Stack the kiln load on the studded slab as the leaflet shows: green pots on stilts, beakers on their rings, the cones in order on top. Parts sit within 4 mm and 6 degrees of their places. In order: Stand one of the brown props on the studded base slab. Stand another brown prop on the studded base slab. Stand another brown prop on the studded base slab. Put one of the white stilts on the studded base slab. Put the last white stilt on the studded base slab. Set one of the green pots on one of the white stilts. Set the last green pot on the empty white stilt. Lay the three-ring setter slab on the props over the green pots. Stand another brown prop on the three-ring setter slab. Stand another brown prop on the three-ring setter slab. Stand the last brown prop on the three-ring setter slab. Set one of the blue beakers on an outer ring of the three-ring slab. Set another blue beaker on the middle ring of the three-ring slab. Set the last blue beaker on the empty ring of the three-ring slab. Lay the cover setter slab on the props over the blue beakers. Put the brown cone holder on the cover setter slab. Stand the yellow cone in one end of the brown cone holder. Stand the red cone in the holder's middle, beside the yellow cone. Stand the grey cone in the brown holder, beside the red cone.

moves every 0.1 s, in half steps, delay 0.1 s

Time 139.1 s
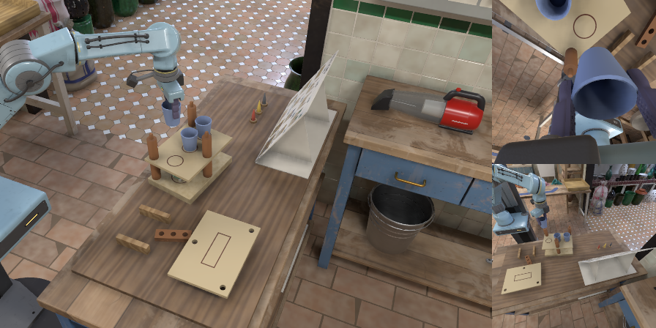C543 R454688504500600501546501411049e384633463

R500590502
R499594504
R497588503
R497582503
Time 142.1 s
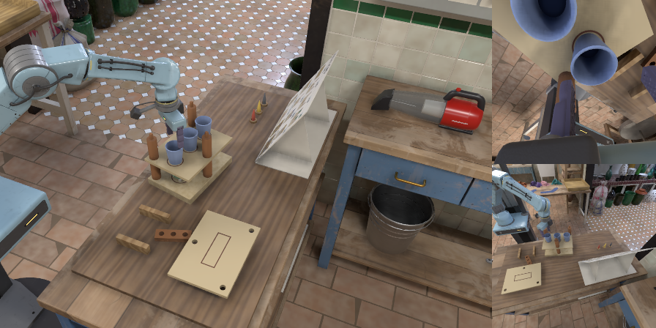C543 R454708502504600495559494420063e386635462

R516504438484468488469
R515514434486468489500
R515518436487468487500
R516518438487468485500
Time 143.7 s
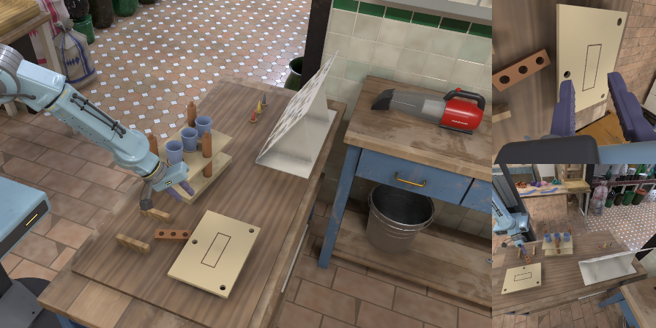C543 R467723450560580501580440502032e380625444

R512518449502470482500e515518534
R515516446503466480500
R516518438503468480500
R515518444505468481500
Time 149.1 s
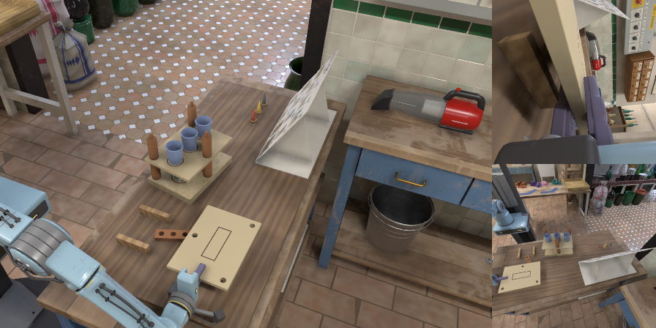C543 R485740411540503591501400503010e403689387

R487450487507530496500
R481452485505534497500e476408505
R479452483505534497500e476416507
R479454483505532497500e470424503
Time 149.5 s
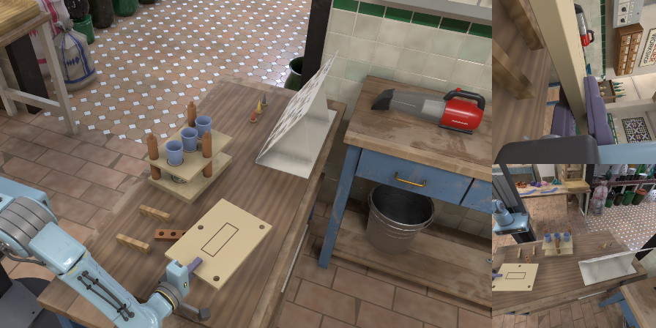C543 R482730408562500578500400501010e398669388

R478452480503534497500e469428503
R477452482503534497500e466432504
R478452480505534497500e466436506
R476454480505532497500e467442509
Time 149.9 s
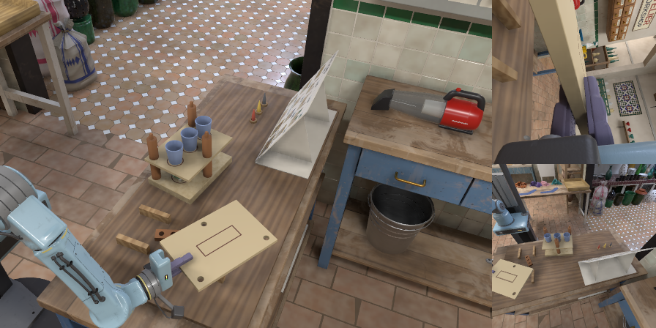C543 R477721403582501558501400501010e391653390

R476454480503532497500e469444511
R476452480501534494500e468446513
R478452480501534494500e468450515
R476454480501534496500e469454517
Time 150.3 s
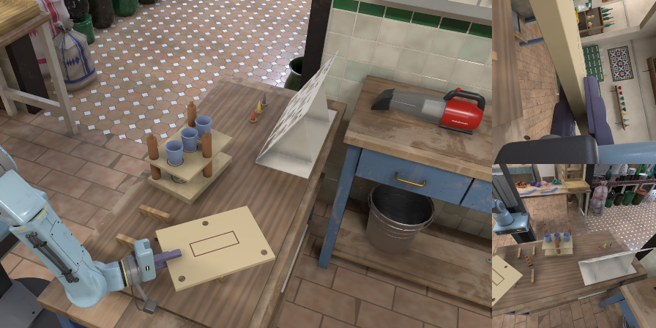C543 R472712399594501533501400500010e384640394

R476454480501534496500e470456522
R476452480501534494500e472458524
R476454480501534494500e471462526
R476454480501532494500e473464529
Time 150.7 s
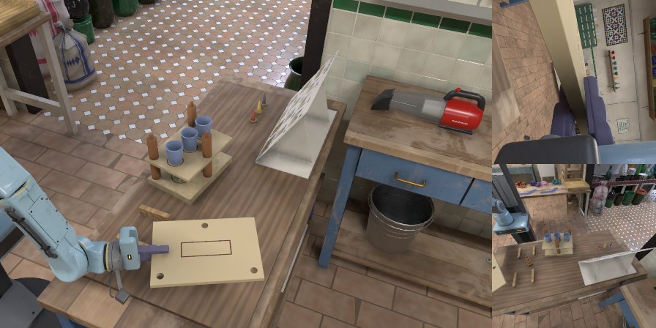C543 R466702394600502505502400500010e377630401

R474452480499532494500e474464531
R472450479499534496500e472464532
R472454479499534496500e474468533
R474456480499532494500e478476532
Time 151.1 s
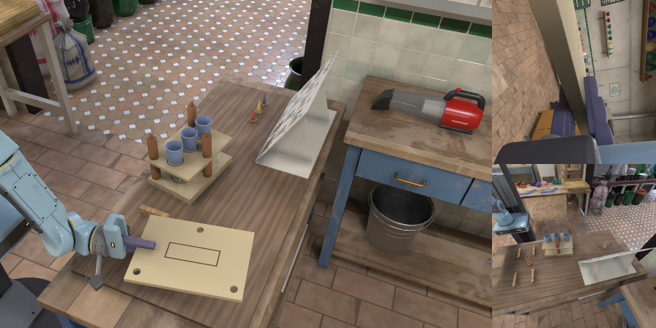C543 R460693389597503478502400499010e370621410

R476460480499530494500e481480528
R479474485497524495500e490488518
R484488490497514495500
R495496495497506495500
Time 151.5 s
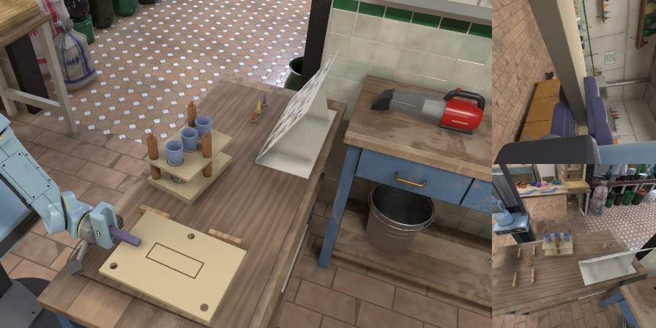C543 R454688385590503457502400498010e367617415

hold
R502494500496500493500
hold
R500496500496500493500
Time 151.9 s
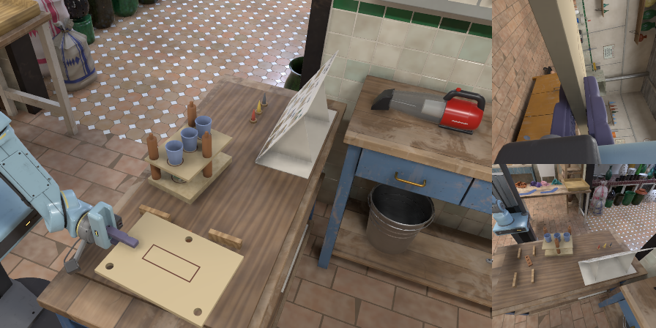C543 R454688385590502456501400499010e368618415

R500494500
hold
R500494500497500495500
hold
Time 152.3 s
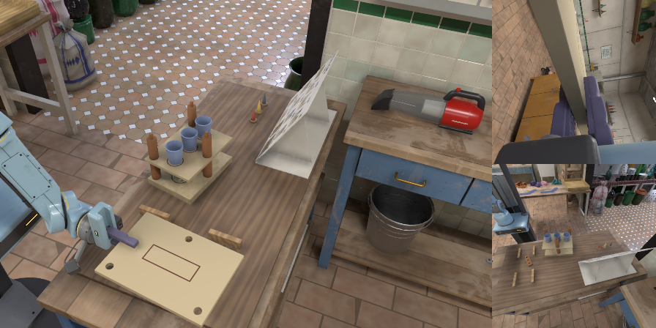C543 R454688385590501456501400500010e368618415

R500496500 B500502500
B500506500
B500511500
B500518500
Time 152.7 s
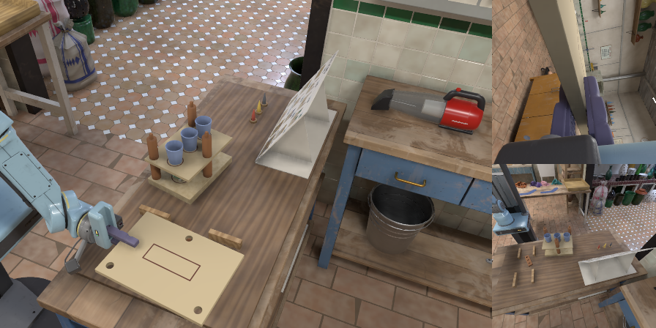C543 R454688386590500456501400500010e369618417

B500524500
B500529501
B500534501
B500540501
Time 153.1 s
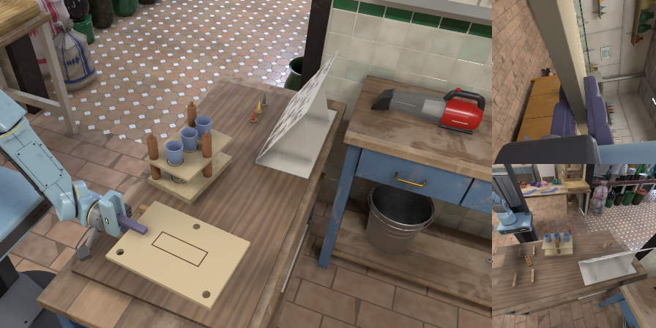C543 R458688397590500456501400500010e373618428

B500545500
B500549500
B500553501
B500557501
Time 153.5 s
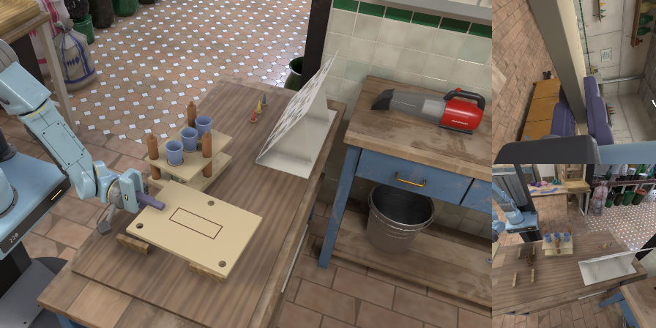C543 R466688416590500456501400500010e381618448

B500561501
B500564501
B500566501
B500567501
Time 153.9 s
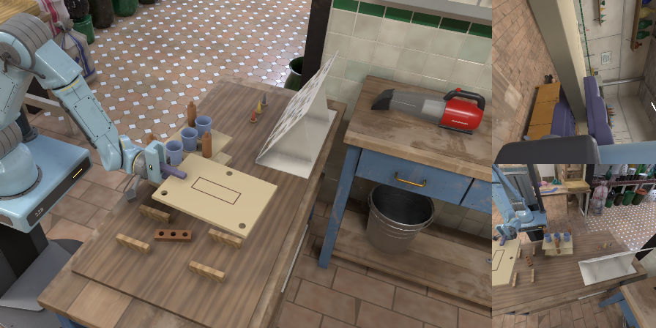C543 R476688442590500456501400500010e391618474

B501570501
B501570501
B500571501
B500570501
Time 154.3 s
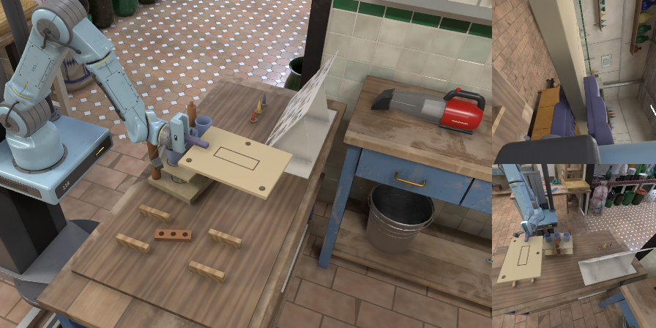C543 R487688471590501457501400500010e402618503

B501570501
B501569501
B500567501
B500564501
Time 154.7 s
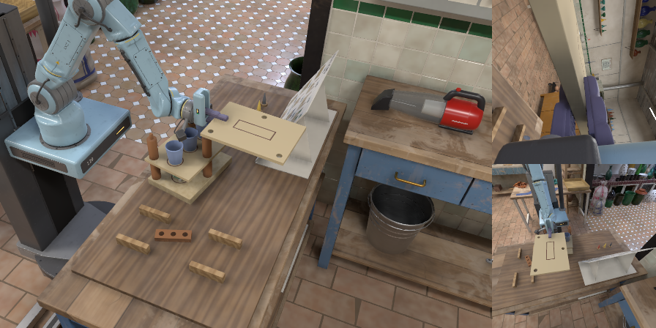C543 R498688500590501457501400500010e413618532

B501562501
B501559500
B500555500
B500551501
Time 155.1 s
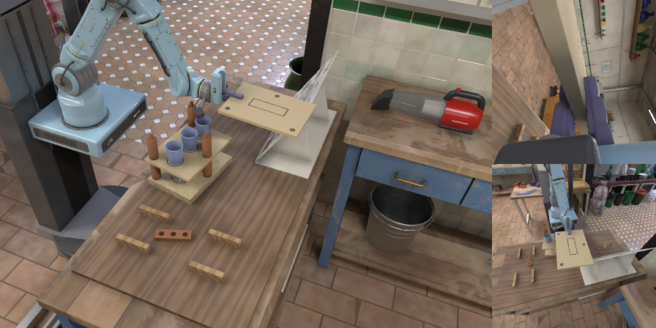C543 R508688526590501457501400500010e422618557

B501548501
B501544501
B500538501
B500533500
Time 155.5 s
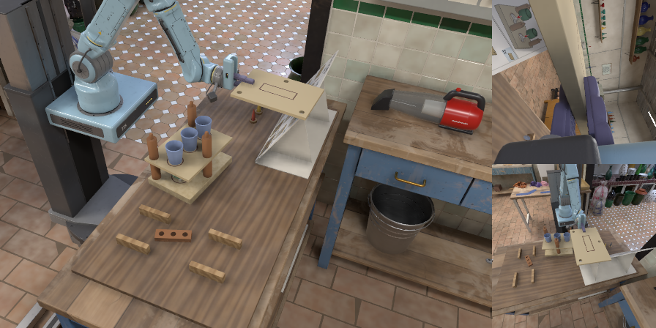C543 R515688545590501457501400500010e429618575

B501527500
B501522500
B500516500
B500509500
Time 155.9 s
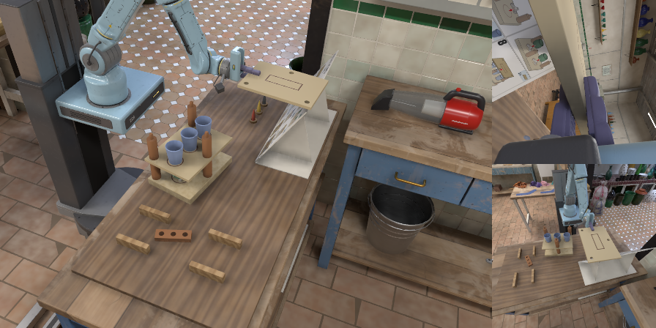C543 R519688555590501457501400500010e433618584

B500503500
hold
hold
hold
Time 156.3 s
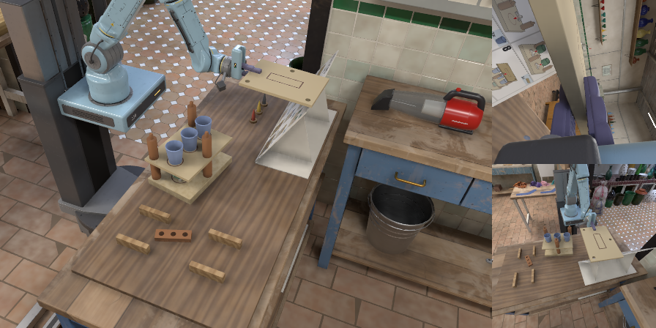C543 R520688556590500457501400500010e433618585

hold
hold
R495492497497508495500
R490488491497516495500
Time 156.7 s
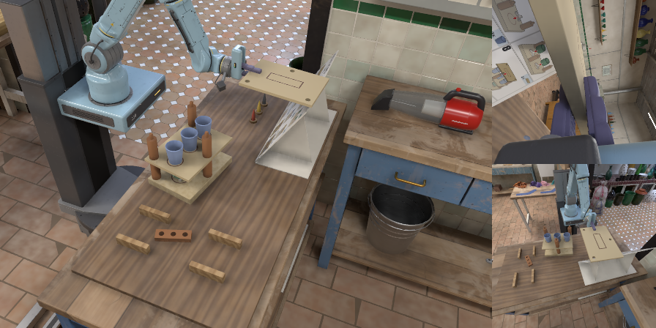C543 R519688556589501455501400501010e433618586

R482490488499522494500
R473494482497528493500
R468498478497534495500
R468502478497534495500
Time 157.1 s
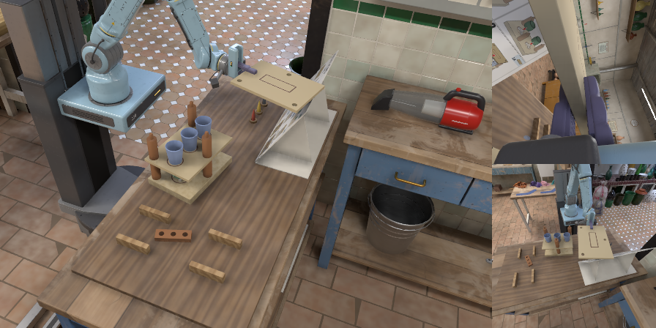C543 R514687552577500436500400500010e434617590

R468504478497534495500
R466506478497536497500
R466506478497536497500
R468508478497534495500
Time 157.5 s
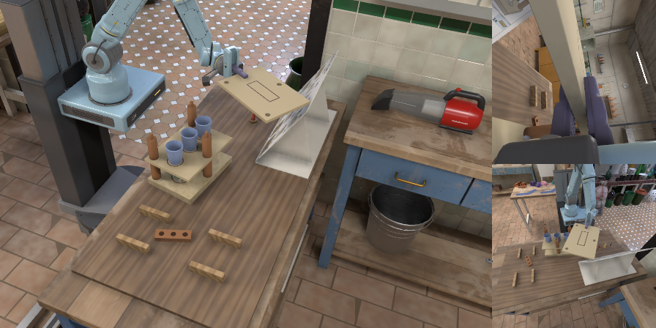C543 R506689547556500417500400499010e438619593

R466508478497534495500
R466506480497534497500
R465508482494536499500
R465508482494536499500
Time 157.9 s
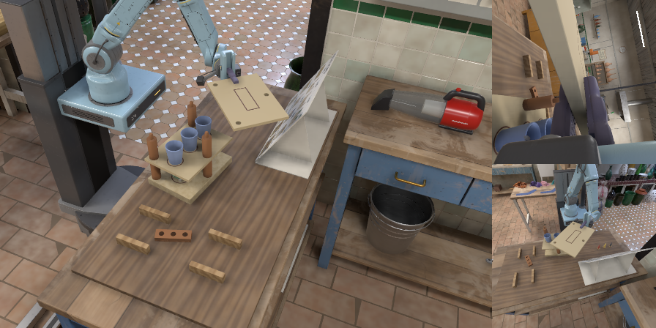C543 R499692543530501405499400499010e442622597

R468508480495534497500
R466508480495534497500
R465510482494536499500
R465510484496536501500
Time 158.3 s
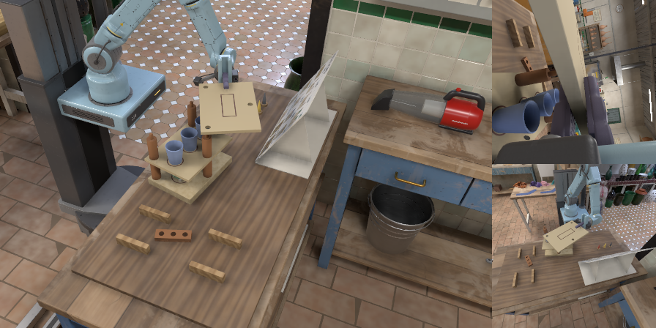C543 R491694539502501400498400499010e447626599

R467510482496536499500
R467512482494536499500
R467512484494534501500
R468514486494534501500
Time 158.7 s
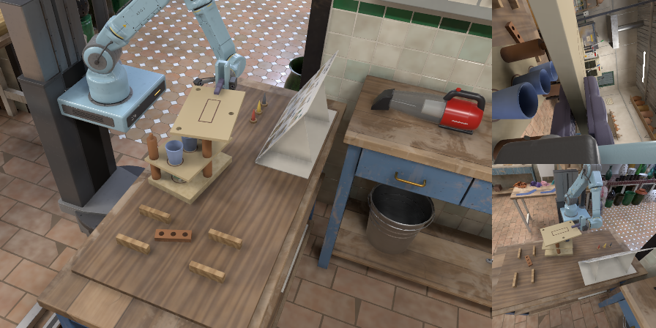C543 R484698536474502403497400499010e452631599

R468516486496534501500
R474516488495530503500
R481512492495524503500
R491510496493516503500
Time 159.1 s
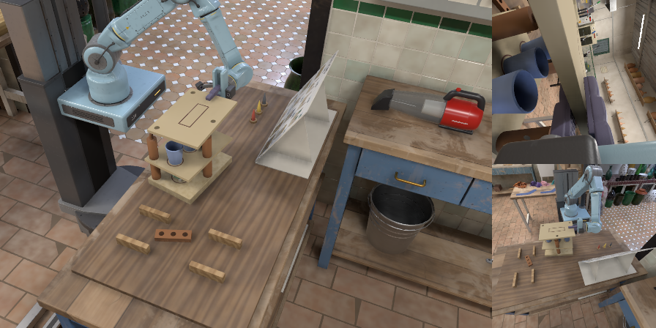C543 R478702533452503413497400499010e458637598

R496504499
R498500500495502505500
R500496500495500505500
R500496500494500507500
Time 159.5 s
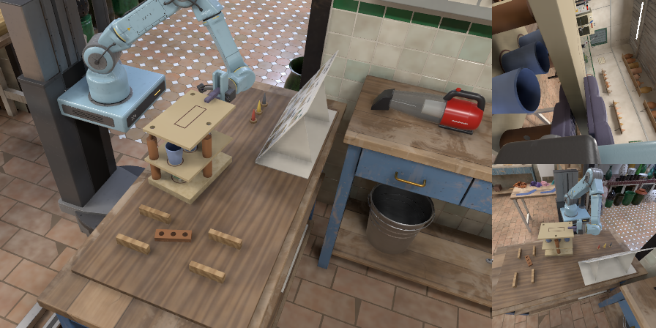C543 R478703533449501414498400500010e459639598

Re501502494
hold
hold
hold
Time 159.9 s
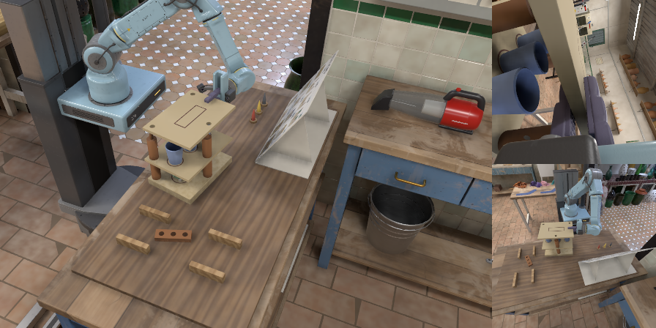C543 R478703533449500414499400500010e459639597

hold
hold
R499496498495500505500
hold
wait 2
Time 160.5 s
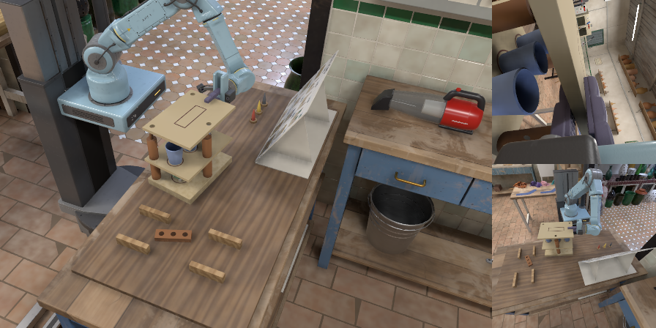C543 R478703533449500414500400500010e459639597

R496506501
R492516500496502501500
R492518500
R492516500495502503500
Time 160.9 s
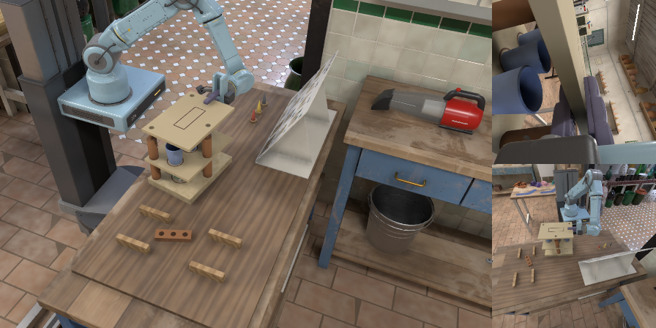C543 R477705533448500415499400500010e460640597

R494516501
R498516500
R500514500
R500514500
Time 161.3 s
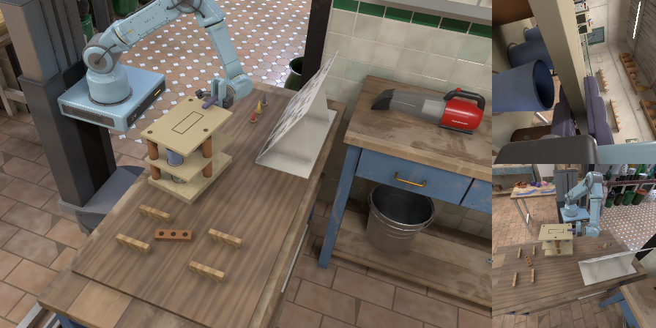C543 R476710533448500415500400500010e462643597

R500512500
R500510500498500501500
hold
hold
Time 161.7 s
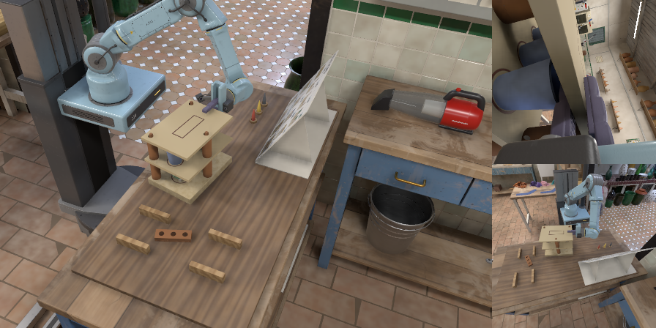C543 R476713533448500415500400500010e464645596

hold
R500502500502500499514
hold
hold
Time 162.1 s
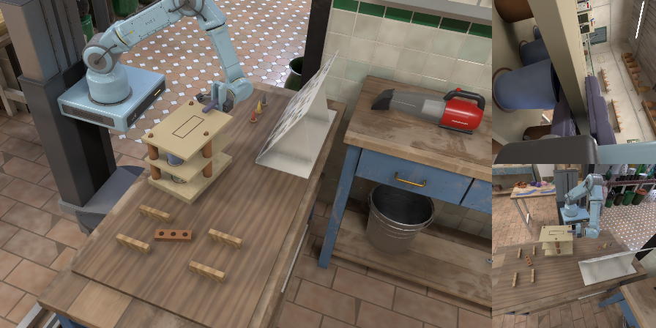C543 R476713533448502415499400498021e463644596

hold
hold
hold
R503500507500500500528
R509502516
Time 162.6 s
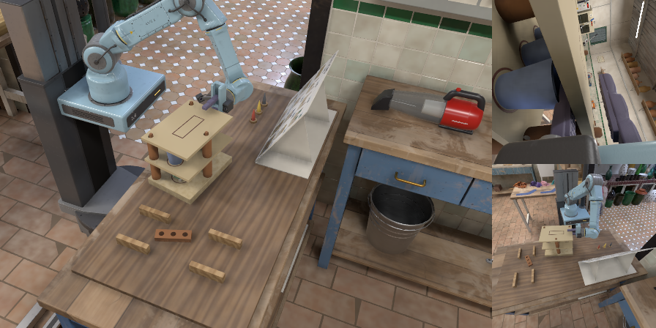C543 R476713533448501415499400499024e463645596

R519502531
R528500546
R531492550
R528478546
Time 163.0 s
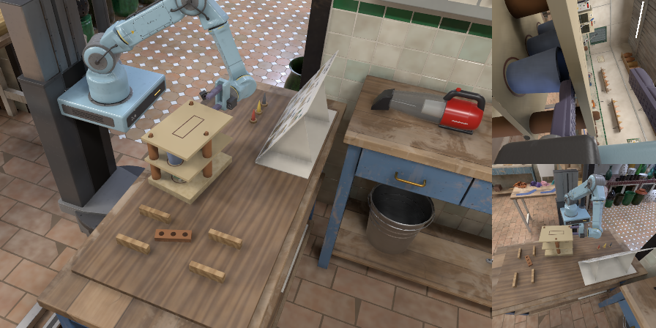C543 R481713541448502415499400499052e465646603

R518444527
R506420510
R500442500
hold
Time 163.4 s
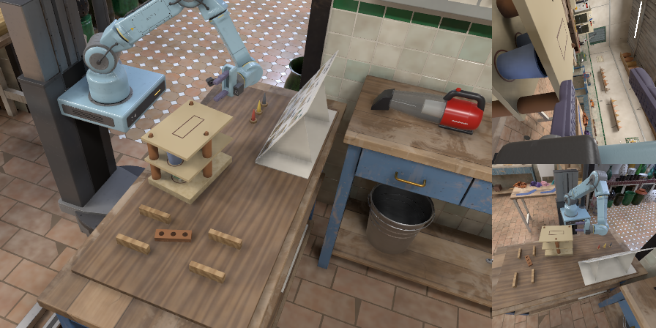C543 R484700546448502415499400499052e460639606

hold
R498500500
R499492498
R496458489
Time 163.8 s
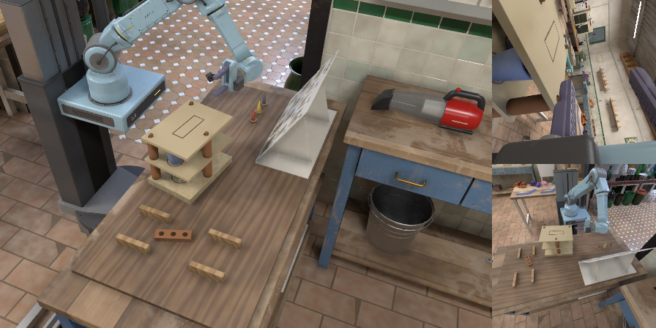C543 R484699546448502415499400499052e459638606

R492424473
R482428445
R480456419499498496500
R482484412502492484500
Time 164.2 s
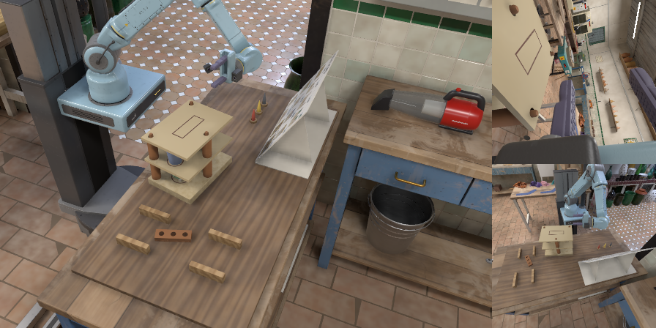C543 R481686537448502415498400499052e452630600

R484500418504486472500e463472440
R488508421505482468500
R492512420506482466500
R495514425508482467500
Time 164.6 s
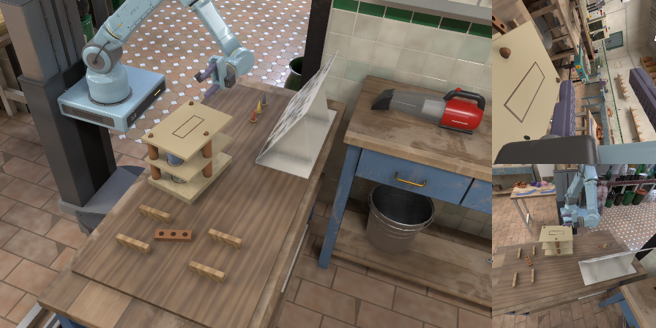C543 R478686519458514410479402495052e444625588

R497512423510482467500
R501512424512480468500
R505512425511478470500
R509512428513476472500
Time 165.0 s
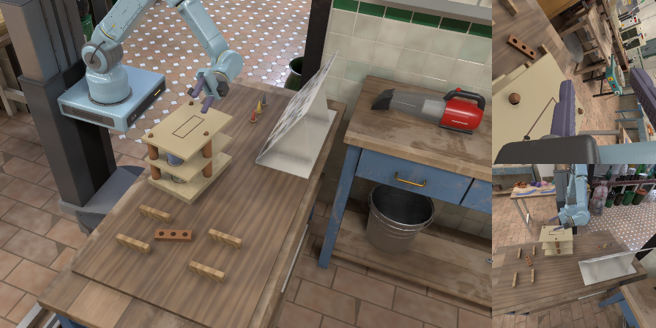C543 R478689502476528407458411484052e436622578

R510510430515474473500
R513508435514474475500
R514510440516472477500
R517510444517472479500
